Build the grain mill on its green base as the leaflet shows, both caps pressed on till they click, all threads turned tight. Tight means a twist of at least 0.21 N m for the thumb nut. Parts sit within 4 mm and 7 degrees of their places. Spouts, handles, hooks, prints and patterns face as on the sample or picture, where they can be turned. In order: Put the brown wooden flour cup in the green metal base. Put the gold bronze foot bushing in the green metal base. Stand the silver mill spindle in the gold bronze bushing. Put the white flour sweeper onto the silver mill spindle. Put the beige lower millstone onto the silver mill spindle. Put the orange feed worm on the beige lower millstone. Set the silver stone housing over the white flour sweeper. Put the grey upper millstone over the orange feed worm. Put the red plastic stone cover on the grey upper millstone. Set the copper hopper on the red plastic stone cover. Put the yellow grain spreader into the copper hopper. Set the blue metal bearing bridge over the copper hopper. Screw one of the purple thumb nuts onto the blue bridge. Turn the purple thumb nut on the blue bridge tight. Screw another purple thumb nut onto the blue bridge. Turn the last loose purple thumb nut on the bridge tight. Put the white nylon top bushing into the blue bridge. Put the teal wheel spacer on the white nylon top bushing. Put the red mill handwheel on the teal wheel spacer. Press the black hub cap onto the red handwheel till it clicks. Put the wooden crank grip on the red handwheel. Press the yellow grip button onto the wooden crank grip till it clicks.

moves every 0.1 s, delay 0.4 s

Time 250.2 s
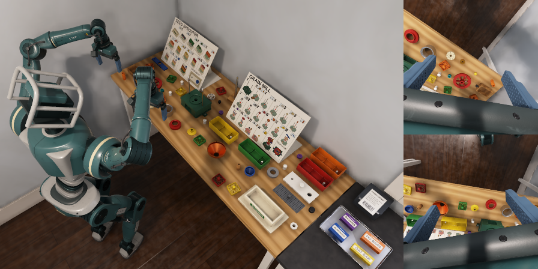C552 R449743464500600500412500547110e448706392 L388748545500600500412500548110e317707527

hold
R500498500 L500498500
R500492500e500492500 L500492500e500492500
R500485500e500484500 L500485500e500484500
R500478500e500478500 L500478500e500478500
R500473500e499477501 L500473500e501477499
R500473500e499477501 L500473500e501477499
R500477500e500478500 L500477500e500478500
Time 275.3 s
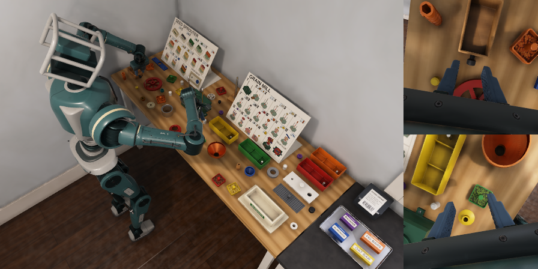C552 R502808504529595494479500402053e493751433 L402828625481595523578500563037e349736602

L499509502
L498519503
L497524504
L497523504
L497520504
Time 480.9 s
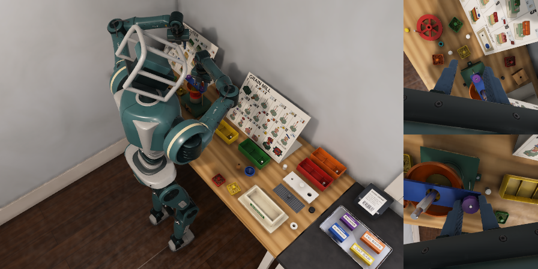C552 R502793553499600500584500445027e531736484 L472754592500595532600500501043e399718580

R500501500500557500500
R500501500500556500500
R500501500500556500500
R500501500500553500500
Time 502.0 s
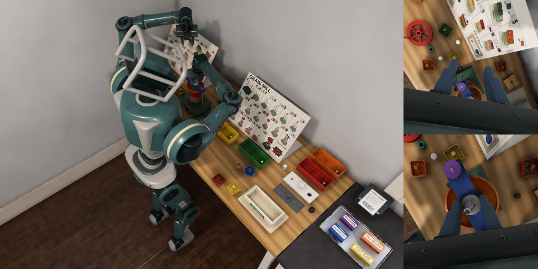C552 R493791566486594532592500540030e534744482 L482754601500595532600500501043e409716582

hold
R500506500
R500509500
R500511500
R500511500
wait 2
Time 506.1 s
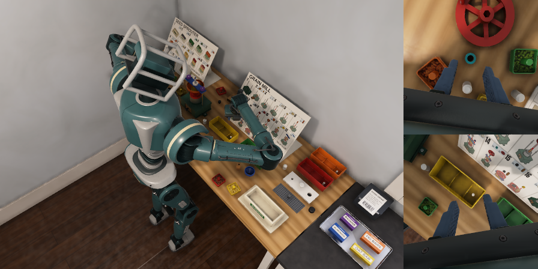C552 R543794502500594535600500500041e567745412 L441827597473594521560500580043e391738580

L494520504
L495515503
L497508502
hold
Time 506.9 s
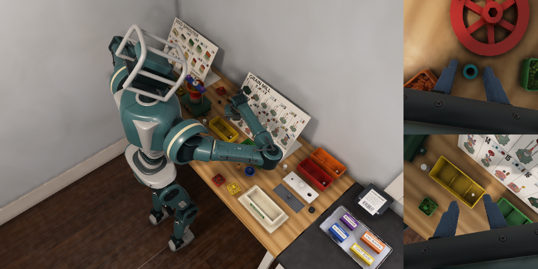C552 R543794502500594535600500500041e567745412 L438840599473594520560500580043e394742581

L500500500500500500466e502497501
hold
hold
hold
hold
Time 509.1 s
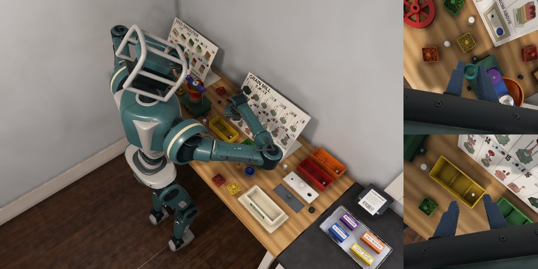C552 R543794502500594535600500500041e567745412 L473785579504594535600499491021e399728582

L520498487500516499500
L510500493499509499500
L503500498
hold
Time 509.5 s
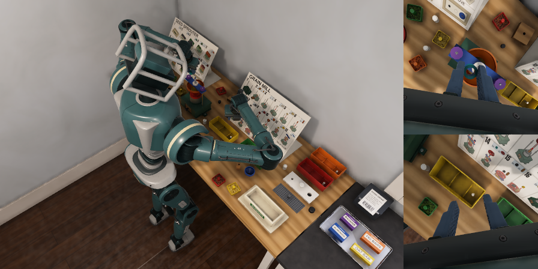C552 R543794502500594535600500500041e567745412 L490776568518594530585501447021e413720583

hold
L500506500
L500511500
L500514500
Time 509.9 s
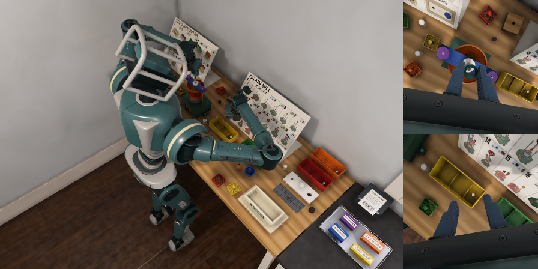C552 R543794502500594535600500500041e567745412 L493776566521594528580500440021e414720583

L500512500
L500511500
L500510500
L500507500
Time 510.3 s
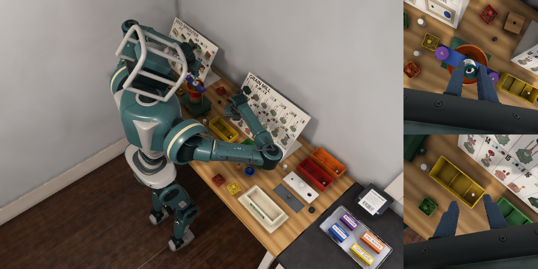C552 R543794502500594535600500500041e567745412 L493779566521594528580499440021e414721584

hold
hold
hold
L500508500
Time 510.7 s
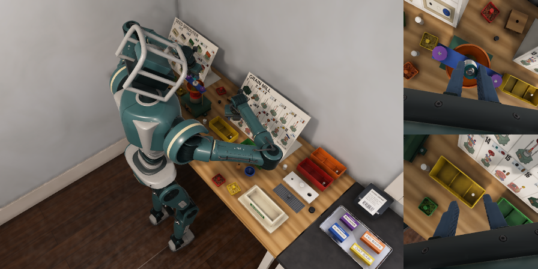C552 R543794502500594535600500500041e567745412 L493784566521594528580499440021e415723584

L500517500
L500519500
L500514500
L500507500
L500503500500500500511
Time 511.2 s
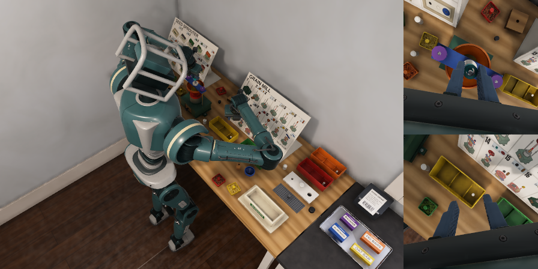C552 R543794502500594535600500500041e567745412 L493786566521594528580499441021e415725584

hold
hold
hold
hold
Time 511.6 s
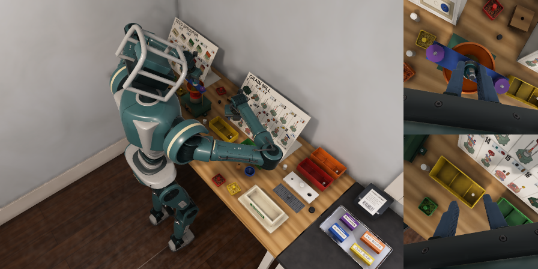C552 R543794502500594535600500500041e567745412 L493791566521594528580499440022e415726584

hold
L500488500
L500474500500499500515e498487498
L499461500e495481497
L495458502500500501500
L481475512498500502500
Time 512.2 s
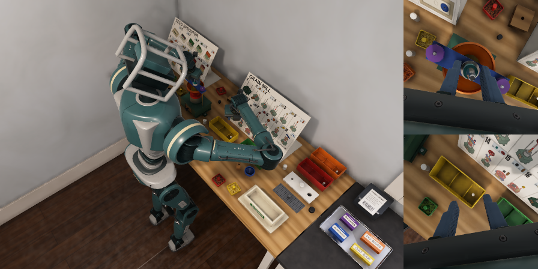C552 R543794502500594535600500500041e567745412 L493791566521594528580499440032e416726584

L465499524496500504500
L455520531495500504500
L453530532494500504500
L453535531494500504500
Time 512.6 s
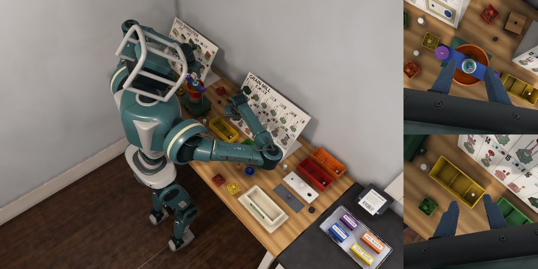C552 R543794502500594535600500500041e567745412 L492777566521594528581500441047e413720583

L453534532495500504500
L453534532495500504500
L453534532495500504500
L453534532495500504500
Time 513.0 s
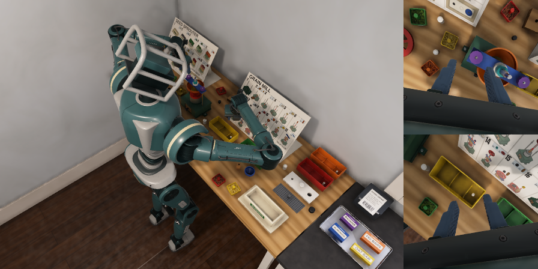C552 R543794502500594535600500500041e567745412 L474784579515597520581500441047e389730579

L453533532495500504500
L453533531495500504500
L453533531496500504500
L455532531496500504500
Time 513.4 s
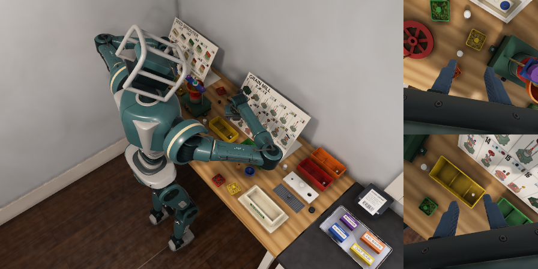C552 R543794502500594535600500500041e567745412 L457796591510599514581500441047e377735573

L458530529496500504500
L467523522497500503500
L478515515498500502500
L489507508499500501500
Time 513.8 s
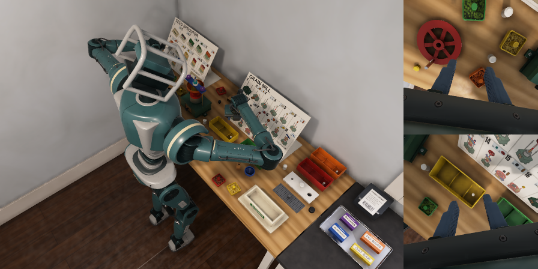C552 R543794502500594535600500500041e567745412 L434812606504600506581500441047e369737567

hold
hold
hold
L501513500
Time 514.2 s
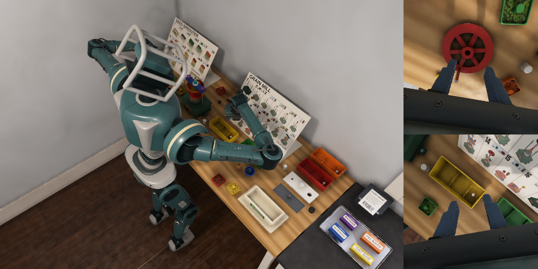C552 R543794502500594535600500500041e567745412 L423820614500600501581500441047e370737568

L501526500
L500534499
L500534499
L500529500
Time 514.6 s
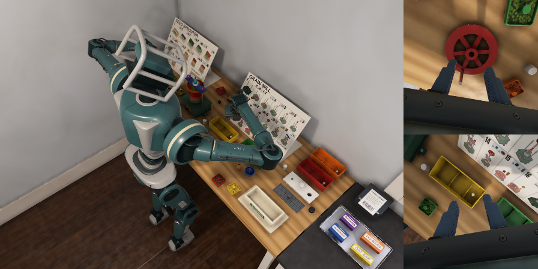C552 R543794502500594535600500500041e567745412 L422821614500600501581501441047e370737568

L501520500
L500510500
L500503500500500500500
hold
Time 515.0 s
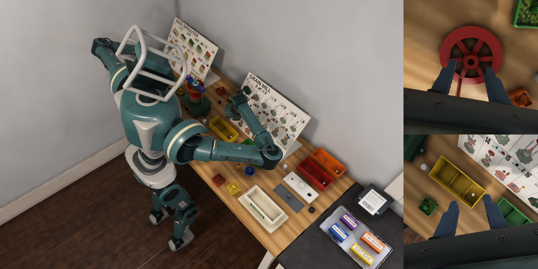C552 R543794502500594535600500500041e567745412 L422835614500600500581501441047e376739572

hold
L500500500500500500460
L500500500500500500460
L500500500500500500460
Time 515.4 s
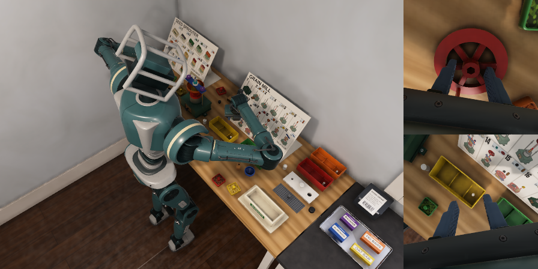C552 R543794502500594535600500500041e567745412 L422839614500600500581500441047e377739573

L500500500500500500466
hold
hold
hold
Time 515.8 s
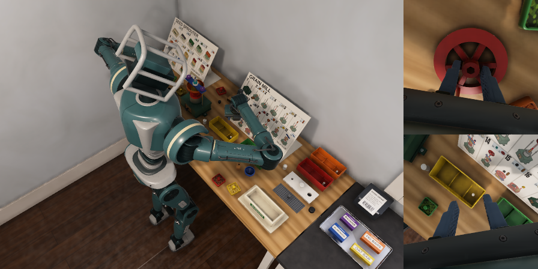C552 R543794502500594535600500500041e567745412 L422839614500600500581500441030e377739573

hold
L500489500
L503477498500499500500
L513466492500493500500
L524461484500486500500
L532457478500481500500
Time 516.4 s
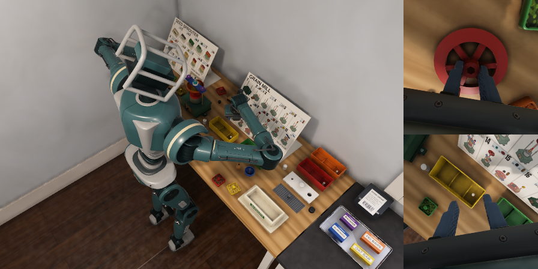C552 R543794502500594535600500500041e567745412 L422837614500600500581501441027e377739573

L536456475500479500500
L538455474500478500500
L539455474499478500500
L538455474499478500500
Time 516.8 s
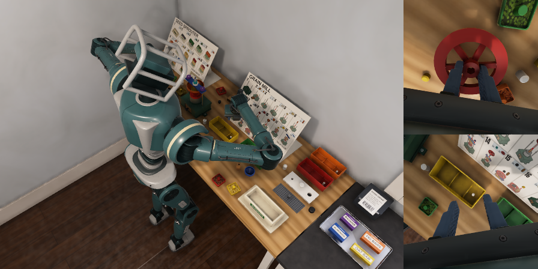C552 R543794502500594535600500500041e567745412 L431822608500600501590501455027e373737570

L538455474499478500500
L538454473500478500500
Re500500500 L538455473500477500500e527487514
L539456473500477500500e533484515
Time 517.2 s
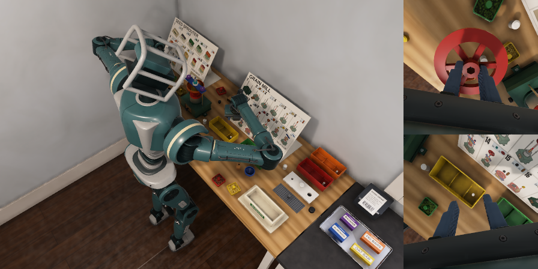C552 R543794502500594535600500500041e567745412 L444805599499600501598501481027e375736572

L541458473500477500500e536480514
L544466470500475499500e542481513
L547474468500473499500
L549487466499472500500
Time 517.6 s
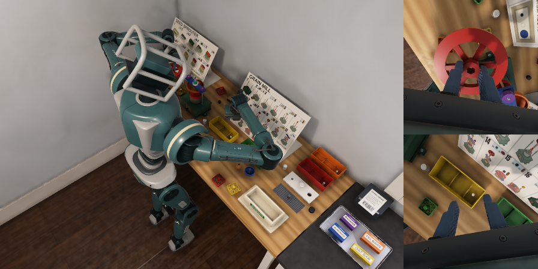C552 R543794502500594535600500500041e567745412 L462784587499600501598500517027e388731579

L547497467499473500500
L538503474499478500500
L525505483500485499500
L512504492500492499500
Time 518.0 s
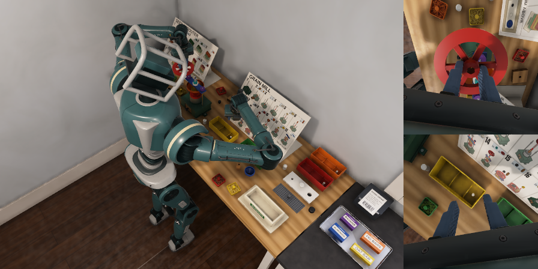C552 R543794502500594535600500500041e567745412 L478773575500600501588500548027e401725582

hold
hold
hold
hold
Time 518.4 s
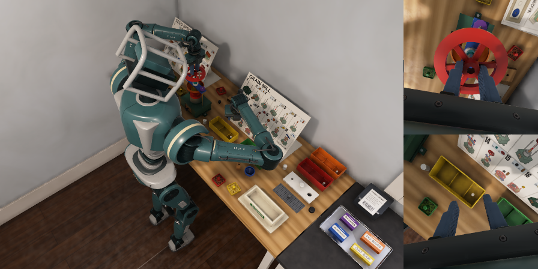C552 R543794502500594535600500500041e567745412 L492775565500600501572500570027e419722584

L500505499
L500511499500501500500
L499513500
L500512500
L500511500
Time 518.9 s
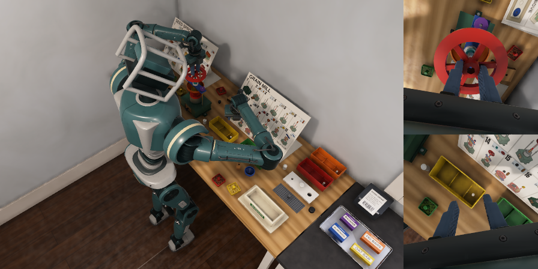C552 R543794502500594535600500500041e567745412 L493775565500600501571500570027e420722584

L500510500
L500506500
hold
hold
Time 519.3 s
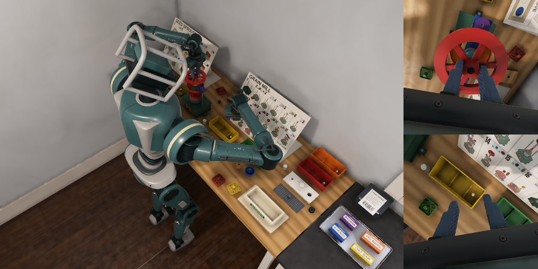C552 R543794502500594535600500500041e567745412 L493781565500600500572500570027e420725584

L500503500500496500500
L500507500500492500500
L500509500500490500500
L500508500500491500500
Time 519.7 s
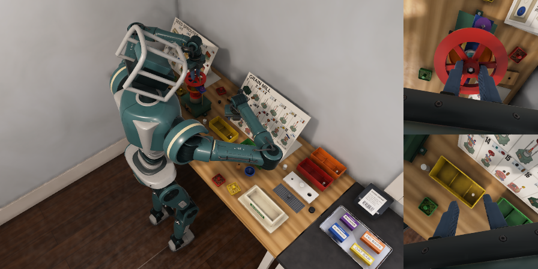C552 R543794502500594535600500500041e567745412 L493782565500600500572500570027e420725584

L500505500
L500502500500498500511
hold
hold
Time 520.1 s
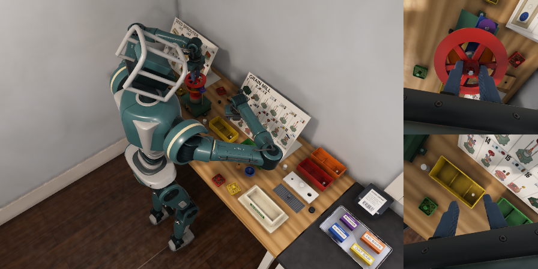C552 R543794502500594535600500500041e567745412 L493785565500600500563500578027e420726584

hold
hold
hold
R508504491499499500506 L500487500e500492499
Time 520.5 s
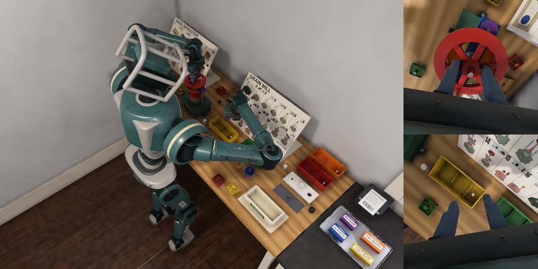C552 R543794502500594535600500500041e567745412 L493786565500600500561500579038e420727584

R517508480497496499500 L500474500e500486498
R528512466496493499500 L499462503501503501500
R536515457496491498500 L497459509502507501500
R542517452495490498500 L493463524504518502500
R543518450494490498500 L488471539507529504500
R542518450494490498500 L486477548509535505500
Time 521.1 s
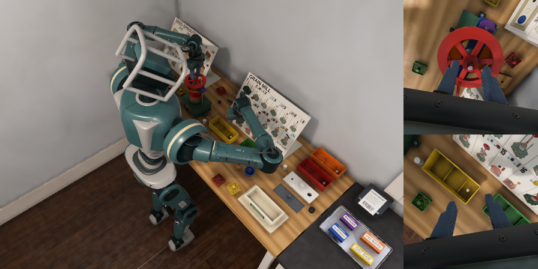C552 R549797495499595532600499506047e566745404 L492777566499600501562500578038e420722584

R542519449494489498500 L486478549510535505500
R543518449495489498500 L487478547509535504500
R543518449495489498500 L488479544509533504500
R543518450494489498500 L490483536507526504500
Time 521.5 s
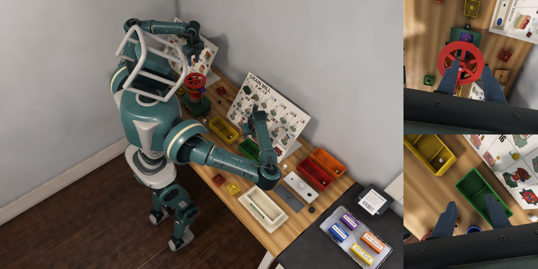C552 R566804474498597524598497520047e560744386 L488764580497599510586497552038e416719583

R543518450494489498500 L493489525505518503500e492495498
R543518450494490498500 L497494513503510501500
R543518449494490497500e497497495
R543518449494489497500
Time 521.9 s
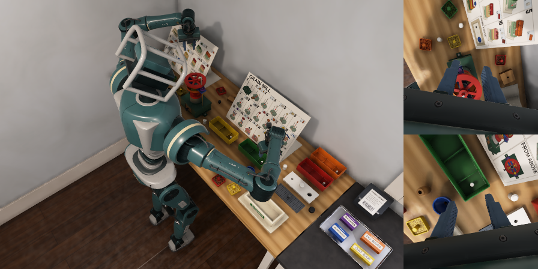C552 R584811453497599517594497535047e555743377 L483755597499597523600499509038e411718583

R544517450495489497500
R542518451495489498500
R539516455495490498500
R531513464496492498500
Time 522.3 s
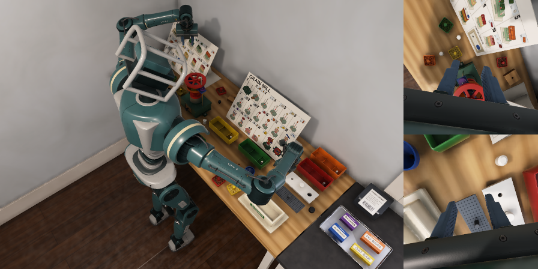C552 R602819432498600509587498548047e554743375 L483754601500597526600500500038e410717582

R521509476497495499500
R511504488498497499500
hold
hold
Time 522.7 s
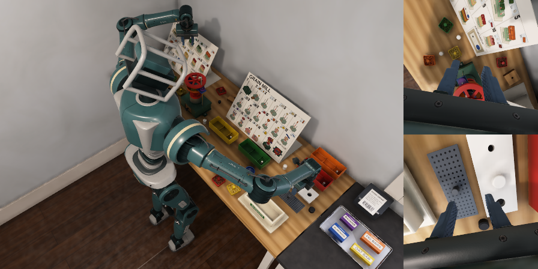C552 R616825415499600503581499559047e555745377 L483754601500597526600500500038e410717582

hold
R500500500
B500495500
B501487500
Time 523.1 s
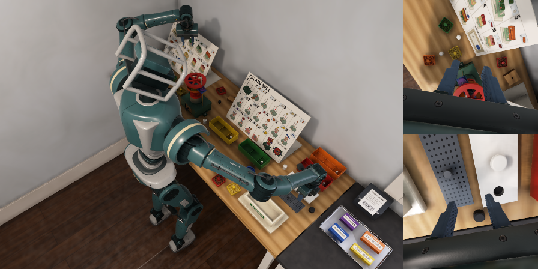C552 R620827410500600501578499562047e557747380 L483754601500597526600500501038e410717582

B502478500
B502473501
B502471501
B502474501
B501480500
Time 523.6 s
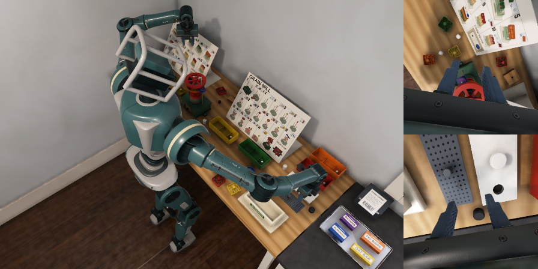C552 R622826408500600501579499562047e560746376 L485754599500597525600500501038e413717579

B501489500
hold
hold
hold
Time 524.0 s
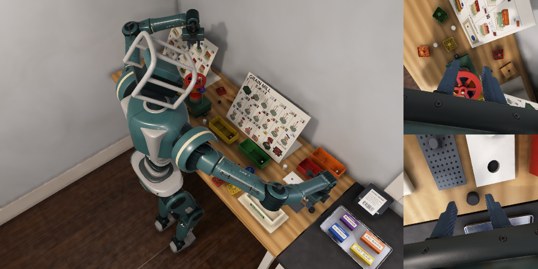C552 R630827401500600501578499562047e566746370 L492754591500597526600500501038e419717572

hold
hold
hold
hold
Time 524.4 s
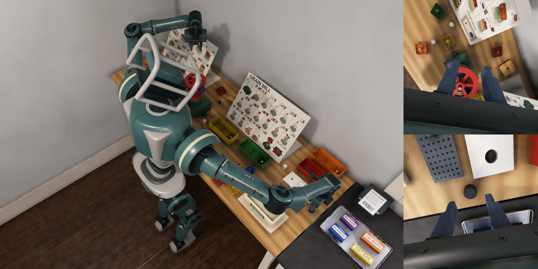C552 R632827399500600501578499562047e568746368 L494754589500597526600500501038e421717570

R500510500
R500520499
R500525499
R500524499
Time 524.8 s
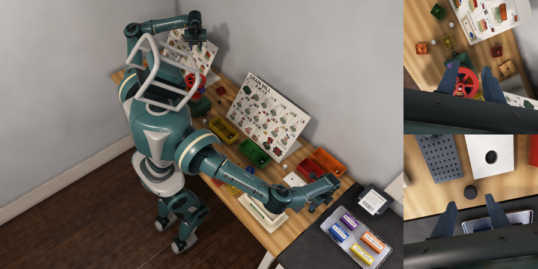C552 R632827399500600501578499562047e568746368 L494754589500597526600500501038e420717571

R500520499
R500516500
hold
R500503500
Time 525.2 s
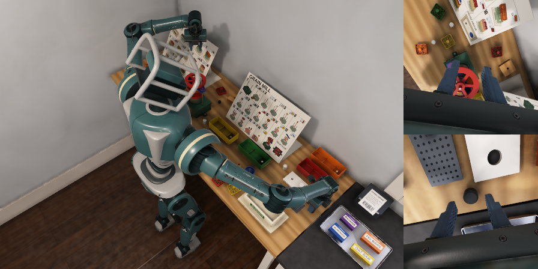C552 R632834399500600501578499562047e569750371 L494754589500597526600500501038e420717570

hold
R500500500500500500460
R500500500500500500460
R500500500500500500460
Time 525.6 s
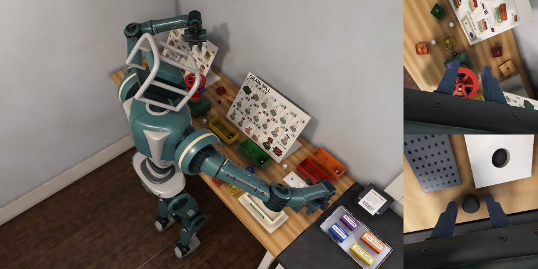C552 R632840399500600501578499562047e569752373 L494754589500597526600500501038e420717570

R500500500500500500463
hold
hold
hold
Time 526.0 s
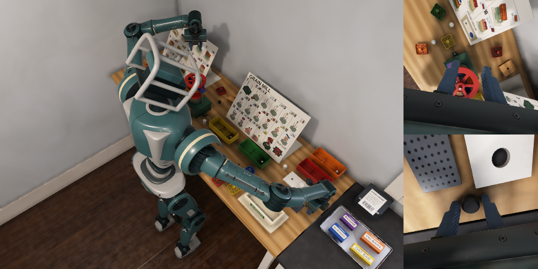C552 R632840398500600501578499562028e569752373 L494754589500597526600500501038e420717570

hold
R499489501
R496477504
R486472516
R475474531
R466475542
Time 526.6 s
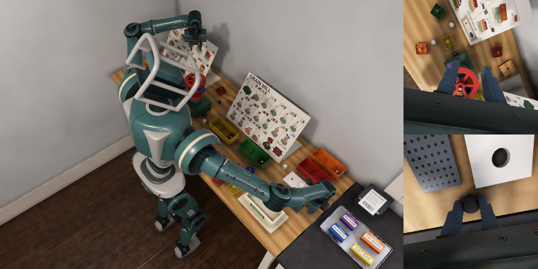C552 R632840398500600501579499562027e569752373 L494754589500597526600500501038e420717570

R462474546
R461474547
R461475547
R460476548
